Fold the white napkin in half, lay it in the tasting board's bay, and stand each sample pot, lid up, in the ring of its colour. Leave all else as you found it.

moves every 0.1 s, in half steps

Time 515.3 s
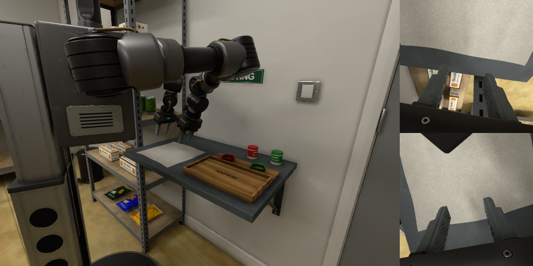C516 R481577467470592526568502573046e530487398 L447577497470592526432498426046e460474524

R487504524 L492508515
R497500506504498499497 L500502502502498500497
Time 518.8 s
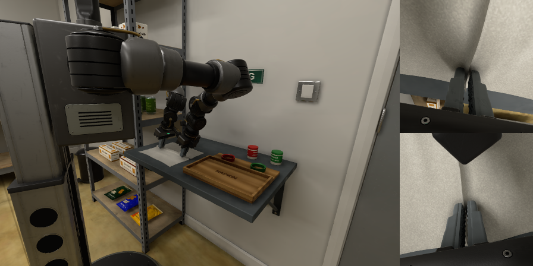C516 R480596469469591528566499575005e528502402 L447596498469591527433500426007e464493524

R500478500498502500495 L502478502
R500466500 L500466502
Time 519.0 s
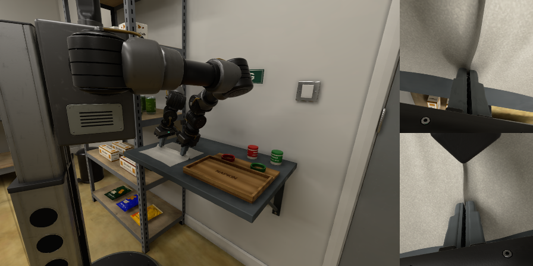C516 R480594469470591527567500574002e528501402 L447594499470591527433500426002e464492525

R500464498 L500464500500500500500
hold
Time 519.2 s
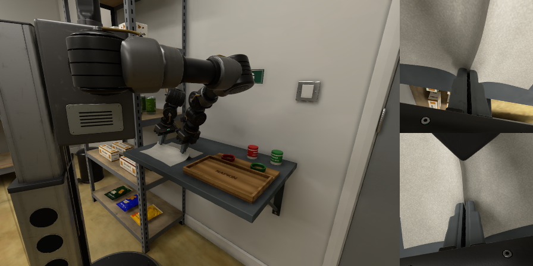C516 R480591469470591527567500574002e528499402 L447591499470592527433500426002e463489525

L500492500
hold
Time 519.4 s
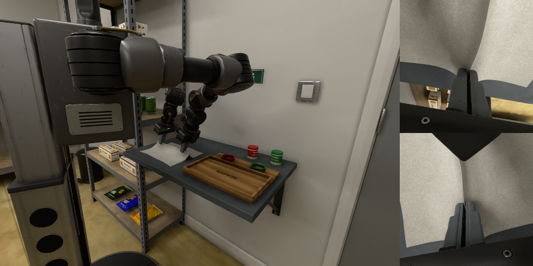C516 R480590469470591527567500574002e528498402 L447590499470591527433500426002e463488525

hold
hold
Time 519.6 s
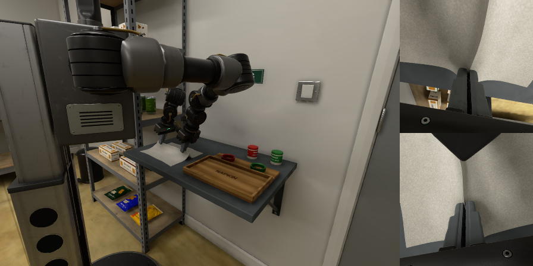C516 R480590469470591527567500574002e528498402 L447590499470591527433500426002e463488525

hold
R500488500 L500490500
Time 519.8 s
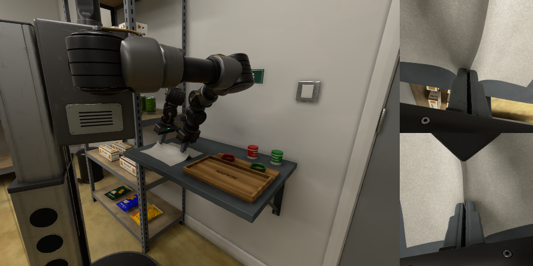C516 R480590469470591527567500574002e528498402 L447590499470591527433500426002e463488525

R500476500 L500476500
R504454499 L502454498
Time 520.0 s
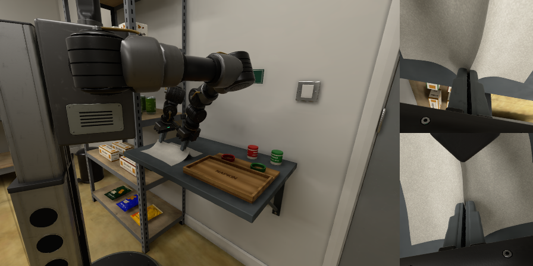C516 R480587469470591527567500574002e529496401 L447587499470591527433500426002e463486525

R507438493 L507436495
R522422487 L520424487498500498500
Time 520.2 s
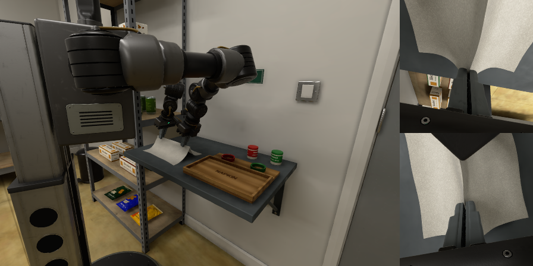C516 R481581468470591528567500574002e529493400 L448581498470592527433500426002e462480525

R537420477502498498500 L537420477497500496500
R559422465e528436443 L557422463495498493500
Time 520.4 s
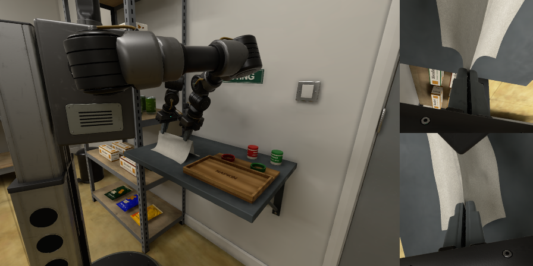C516 R485573466470591528567499575002e532487396 L452573496472593526433501426002e460472524

R573430455502498498500e532438430 L573430455495498493500
R585436449503498496500e533444418 L584436447493498491500e508436457
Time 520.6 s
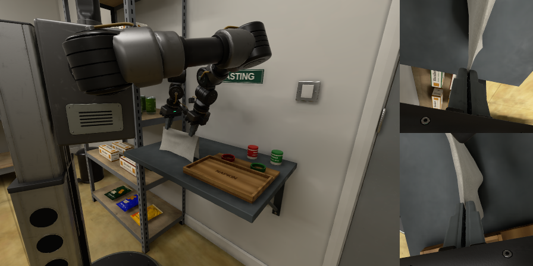C516 R491567463471591529566498575002e535480390 L457567492474594524434501425002e460465521

R590446445504498497500e532456413 L588446445491498489500
R592458444504498497500e527466415 L592458444491498489500
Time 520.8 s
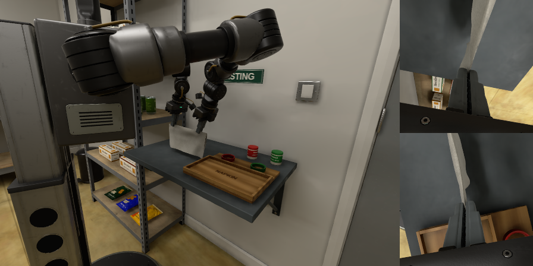C516 R502560456472591530566495575002e538476381 L468560486478595521434502425002e461460517

R596470442503498496500 L594472442491500489500
R598486442503498496500 L597486438492500487500
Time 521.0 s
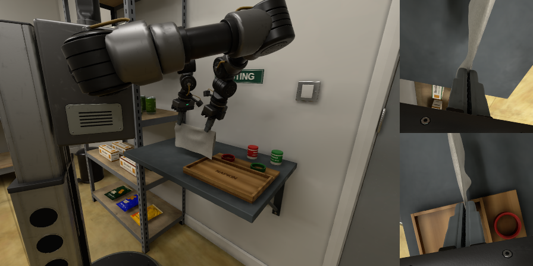C516 R512558450473591531565494576002e541473373 L478558480482597518434502424002e463458513

R603496439504498497500 L599496437492498487500
R605504437504498497500 L601504437492498487500
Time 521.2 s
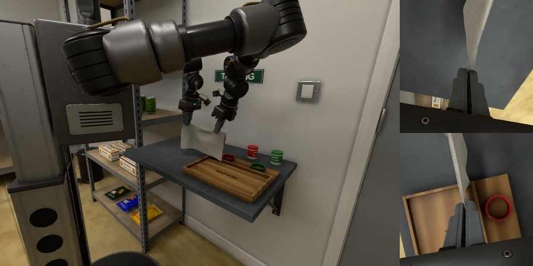C516 R522557444474591532564492576002e543473364 L488558474486598515435502424002e467458508

R605506437504498497500e511496431 L601506437492498487500
R603508439503498494500e508498439 L601508437490500485500
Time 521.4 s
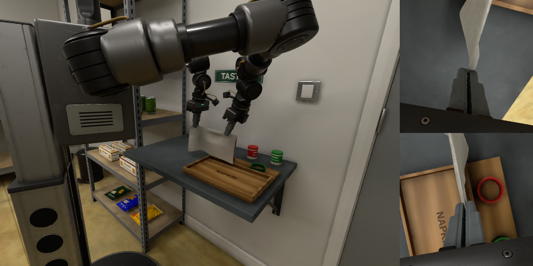C516 R533558438474591534564490576002e545473357 L498558467490599512436503424002e471460503

R603508439503500494500e508504443 L599510437490498485500
R601512439503500494500e507510446 L599514438492498485500
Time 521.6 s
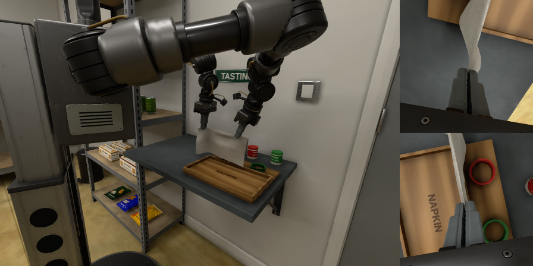C516 R540559434475591534563488576002e545473351 L506559463494599510436503423002e475462498

R597516438505498495500e505508450 L595516438492498487500
R579522440507498493500e504512452 L579524440494500487500
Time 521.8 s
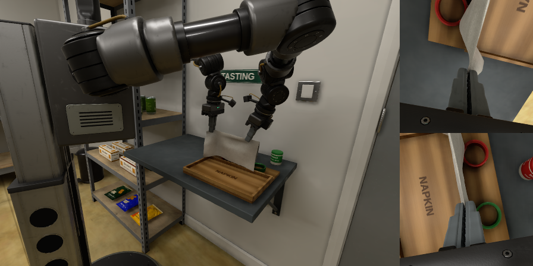C516 R550560428477590536563486577002e546474347 L515560456498600507437504423002e478464492

R554526443507500493500 L554530443498500488500
R519536446509500491500 L517540446499500490500
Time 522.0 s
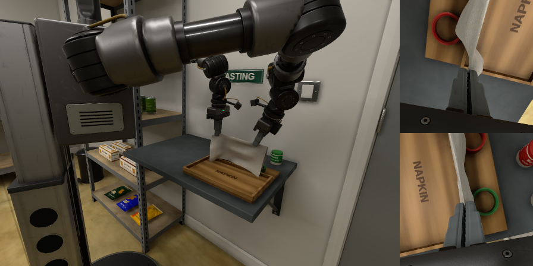C516 R557564421479590539562482576002e547476341 L522564449502600506437506423002e481467487

R491542448511500489500 L488546450501500492500
R470548450514500488500 L470552454503500494500
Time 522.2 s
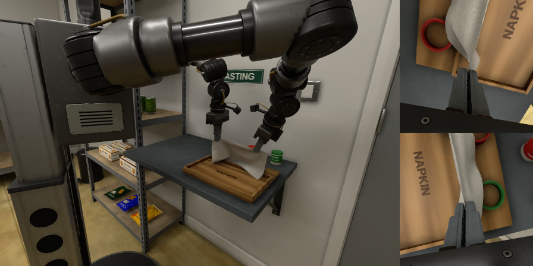C516 R555568416482589542561476575002e547479334 L521568444505600506437507423002e483470484

R464550453516500488500 L462554453505500495500
R462552453516500488500 L458554452507500495500
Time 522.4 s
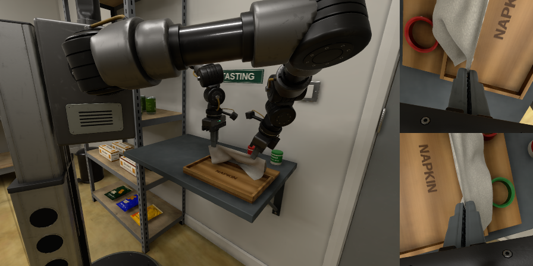C516 R553572412485588546560471574002e546483326 L518572441506600507437509423002e485474481

R460552450516500488500 L458556452
R458552450516500488500 L458556452504500497500e515532450
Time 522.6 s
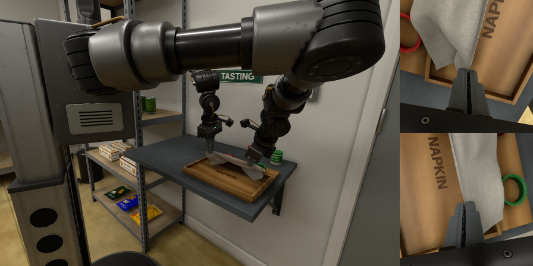C516 R548578406489585552559463572002e545488318 L513579435507599509437512423002e487477477

R460550452514500488500 L458554454504500497500e513532445
R462550455514500488500e474558426 L460550454505500495500e513538449
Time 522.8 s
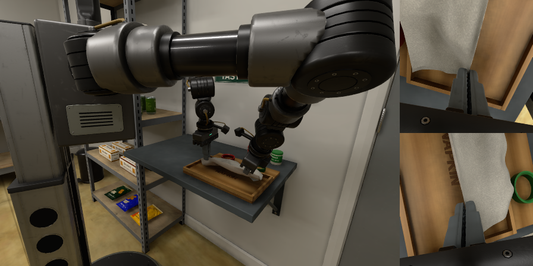C516 R545582403492583555557459571002e543493311 L510583431508599511437514423002e488480471

R465544457514500488500 L463546459504500497500e512550457
R472536466511500491500 L472536468504500497500e509554475
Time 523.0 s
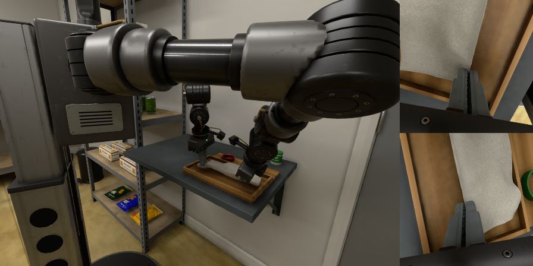C516 R540588397496580559555452568002e541498304 L506589426510599513438516423002e489485467

R481526477507500493500 L481526479
R491514489 L489514489
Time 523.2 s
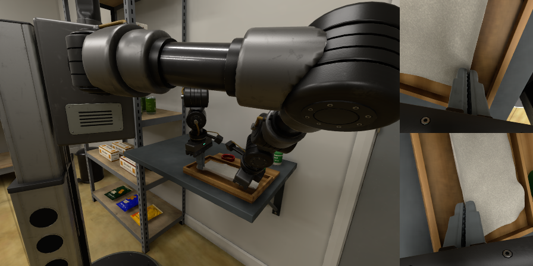C516 R539590396497579561554450567002e539501300 L504591424511599513438517424002e490490465

hold
hold
R500498500
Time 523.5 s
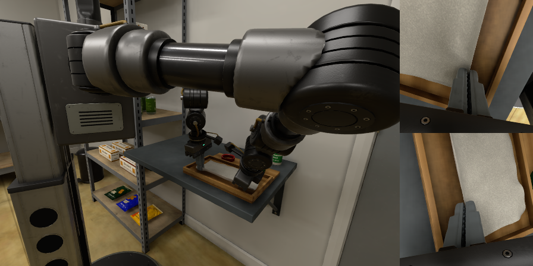C516 R539590395498579561554450567002e538502300 L504591423511598513438517424002e490490464

hold
R503494504 L503494506
R509484511498500502500 L508482513
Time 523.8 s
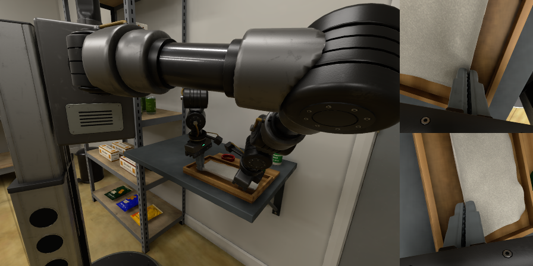C516 R539590395498579561554450567002e538502300 L504591424511599513438517424002e490490465

R521466525495500505500 L519464527498500502500
R533446541491500507500 L531442540
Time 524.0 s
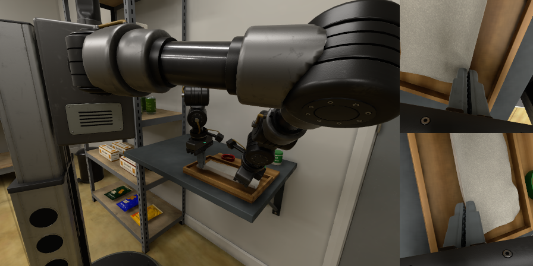C516 R540587397496580560555451568002e540500302 L506588426511599513438517424002e490488467

R542432552489502509500 L542430552496500503500
R545428556489500509500 L545424556496500503500
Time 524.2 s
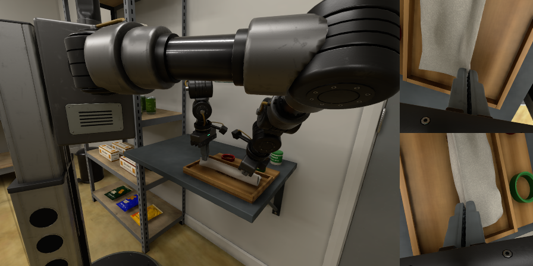C516 R544581402494582557556455569002e542495308 L509581430510599512438515423002e488482473

R547432557487500510500 L547430559496500503500
R551436559487500510500 L549436559496500503500
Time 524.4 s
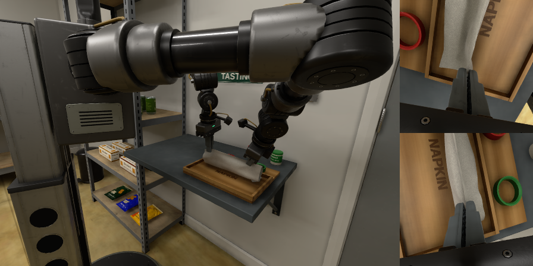C516 R548576407492583555557459571002e544489314 L513576435509599510437514423002e486477478

R550442561485500510500e518448595 L550442561496500503500
R550446563485500510500e513452599 L550446563495500505500
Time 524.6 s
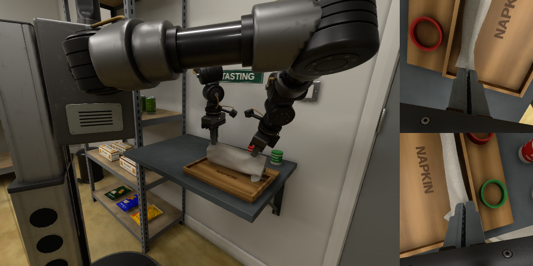C516 R554568414488586550559466573002e546485323 L519568442507599508437511423002e484474483

R545452556487500510500e508460594 L545452558
R538460545489502509500e503470581 L538460547497500504500
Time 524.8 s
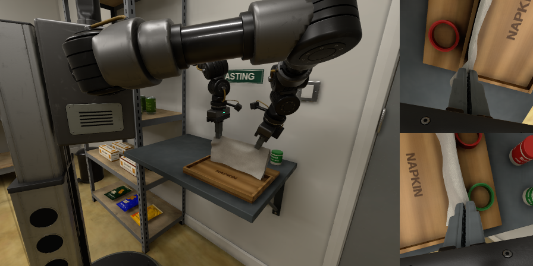C516 R559563420485588545560472575002e547480333 L524563448506600507437509423002e483470486

R526474530493502505500e499476554 L526472530498500502500
R514486514e498486530 L514486514
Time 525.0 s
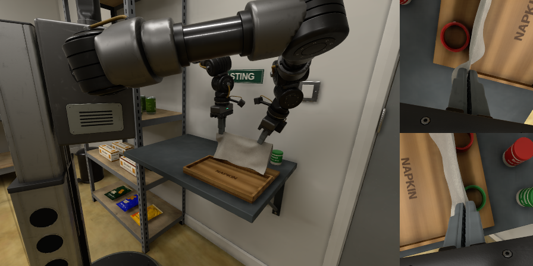C516 R561560424483589543561476575002e547478339 L527560452505600506437508423002e482469487

R505494505498500502500e500500512 L503496504
R500498500e501502504
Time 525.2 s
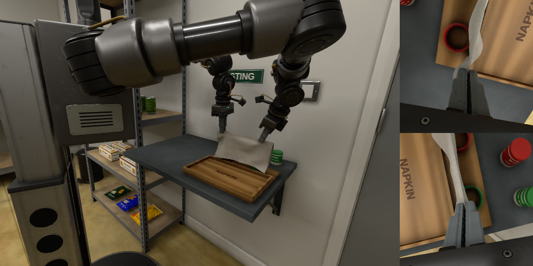C516 R562559424483589542562476575002e547477340 L527560452505600506437507423002e482469487

R498500500500500500500
hold
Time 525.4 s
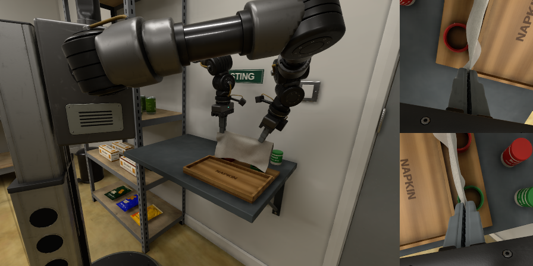C516 R562559424482589542562477575002e547477341 L527560452505600506437508423002e482469487

hold
hold
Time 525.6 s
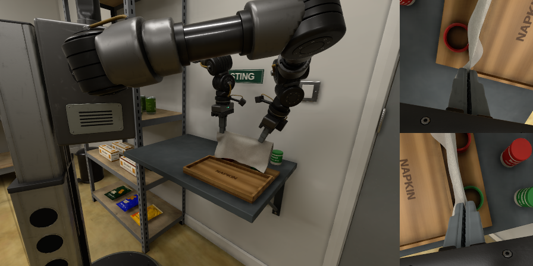C516 R562560424482589542562476575002e547478340 L527560453505600506437508423002e482469487

hold
hold
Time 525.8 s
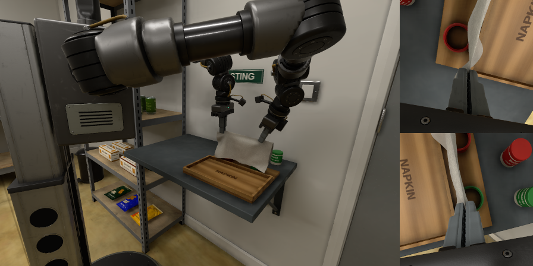C516 R562560424482589542562476575002e547478340 L527560452505600506437508423002e482469487

hold
hold
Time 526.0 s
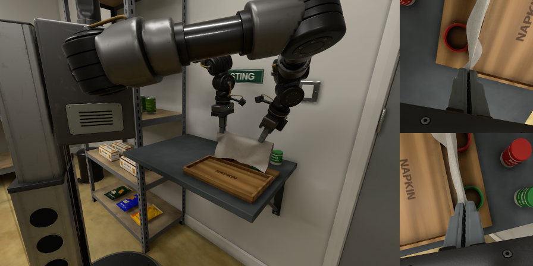C516 R562560424482589542562476575002e547478340 L527560452505600506437508423002e482469487

hold
hold
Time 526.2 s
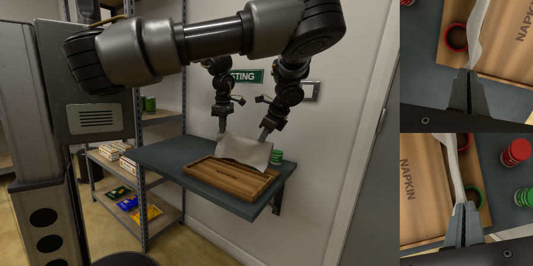C516 R562560424482589542562476575002e547478340 L527560452505600506437508423002e482469487

hold
hold
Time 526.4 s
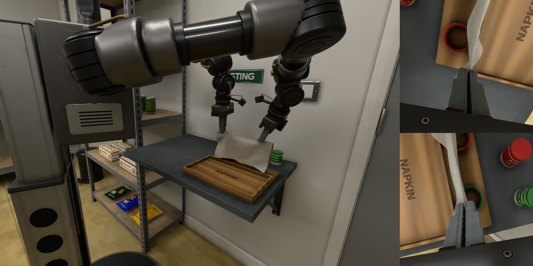C516 R562560424482589542562476575002e547478340 L527560452505600506437508423002e482469487

hold
hold
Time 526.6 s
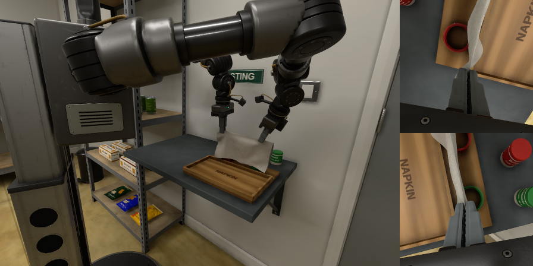C516 R562560424482589542562476575002e547478340 L527560452505600506437508423002e482469487

hold
hold
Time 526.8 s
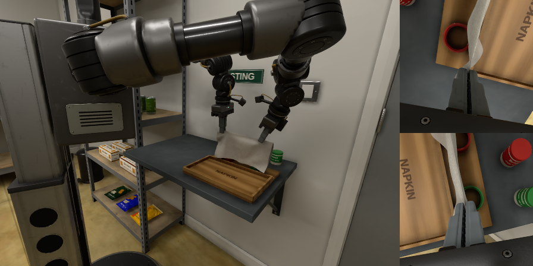C516 R562559424482589542562476575002e547478340 L527560452505600506437508423002e482469487

hold
hold
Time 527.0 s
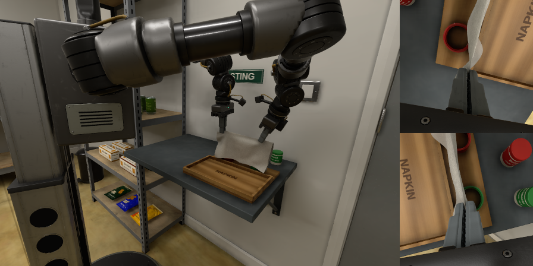C516 R562560424482589542562476575002e547478340 L527560452505600506437508423002e482469487

hold
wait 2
R502494500 L502494502
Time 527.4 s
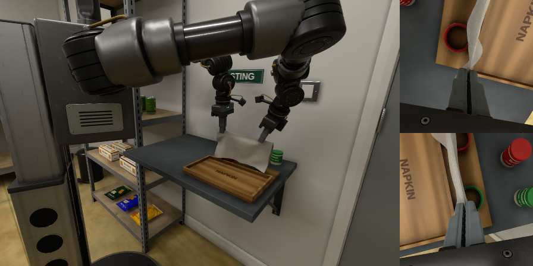C516 R562560424482589542562476575002e547478340 L527560452505600506437508423002e482469487

R503488504 L503486506
R509482511 L509480511
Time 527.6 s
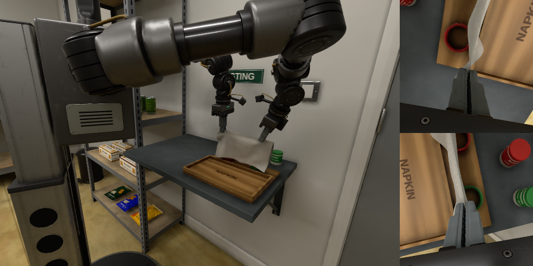C516 R562558425482589543562476575002e547477341 L528559453505600506437508423002e481468487

R514480516 L512480518
R519484523 L517486522
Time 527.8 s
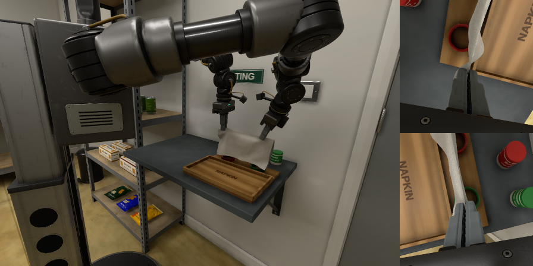C516 R564557426482589543562476575002e547476342 L529556454505600506437508423002e481467487

R521492525 L521492527
R516498518 L515498520
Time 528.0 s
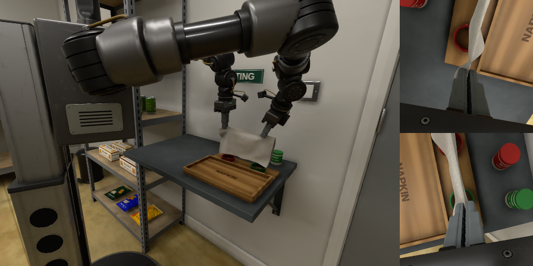C516 R566555429482589542562476575002e547476346 L531556457505600506437508423002e481467488

hold
L500500500
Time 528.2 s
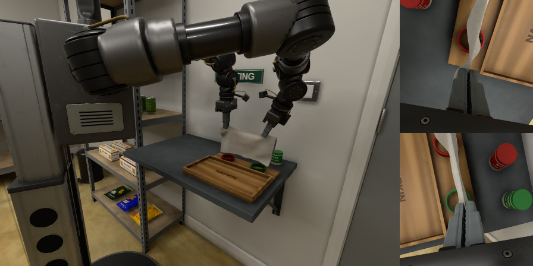C516 R567556430482589542562477575002e546476347 L532556458505600506437507423002e481467488

L498498498
hold
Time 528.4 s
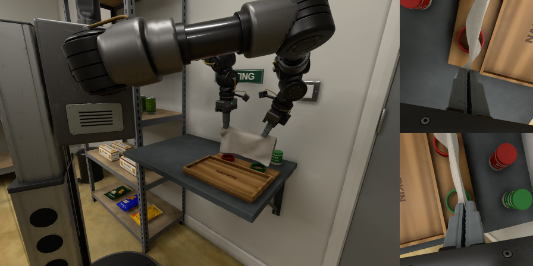C516 R567555430482589542562476575002e546476347 L532556458505600506437508423002e481467488

hold
hold
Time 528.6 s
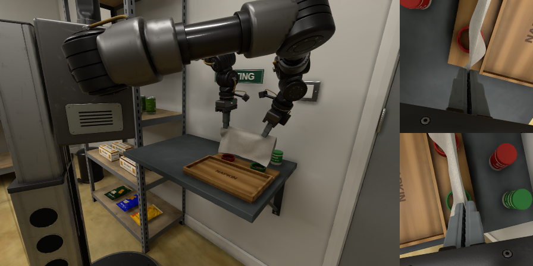C516 R567555430482589542562476575002e546476347 L532556458505600506437508423002e481467488

hold
hold
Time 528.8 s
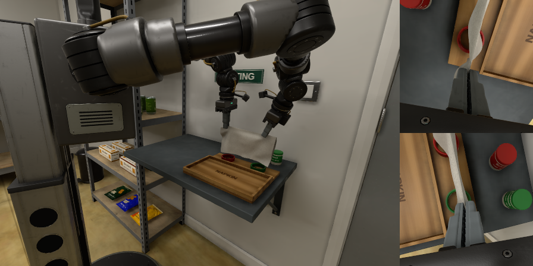C516 R567556430482589542562476575002e546476347 L532556458505600506437508423002e481467488

R500512500 L500512500
R500526500 L498526500
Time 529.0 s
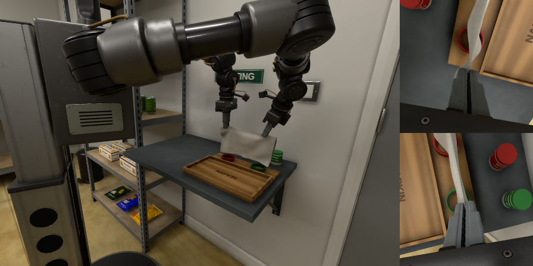C516 R566556430482589542562476575002e547476347 L532556458505600506437508423002e481467488

R497540496 L495540495
R490540487 L489540489
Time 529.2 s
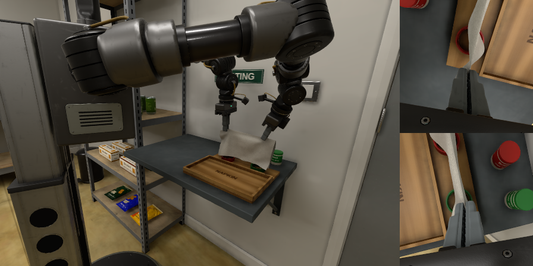C516 R566560430482589542561476575002e547479347 L531560458505600506437508423002e482469488

R474532468 L476532471
R462518453 L462520453
